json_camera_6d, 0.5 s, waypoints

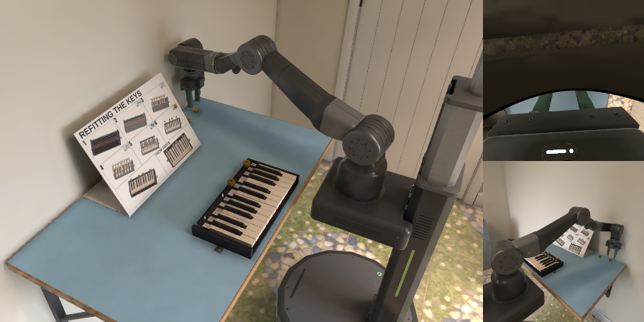R -193 -241 1806, -1 78 63, 46 -55 70, 45. Base. Camera 1004, 1 -78 -63
{"arm": {"position": [-0.193, -0.241, 1.806], "rotation": [-0.889, -0.293, 0.351, 0.457, -0.552, 0.697], "gripper": 0.045}, "base": [0.000, 0.000, 0.000]}

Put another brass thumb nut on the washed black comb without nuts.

{"arm": {"position": [-0.190, -0.215, 1.827], "rotation": [-0.889, -0.295, 0.349, 0.457, -0.558, 0.692], "gripper": 0.045}, "base": [0.000, 0.000, 0.000]}
